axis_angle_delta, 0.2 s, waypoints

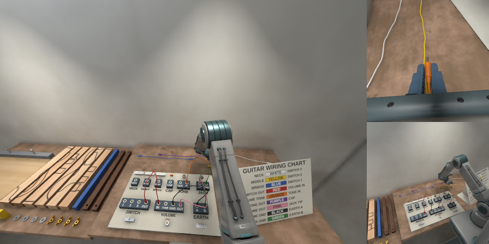R 603 -88 78, 6 -75 -66, -99 5 -15, 10. Base. Camera 13 155 769, 85 5 -53, 6 -100 0

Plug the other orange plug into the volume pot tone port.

position: 0.9 2.6 5.1; rotation: 0.21 -0.85 -0.48 9.3; gripper: 0.0
base: 0.0 0.0 0.0
